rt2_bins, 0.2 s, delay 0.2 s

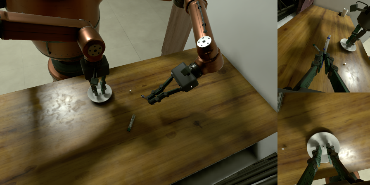R 547 63 787, 0 0 -100, 0 -100 0, 19. L 699 246 847, 0 -82 -57, -100 0 0, 8. Camera 1020 -5 1447, -50 29 -82, 39 92 9

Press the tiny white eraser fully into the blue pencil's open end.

0 128 128 128 128 128 128 221 128 128 128 128 128 128 254
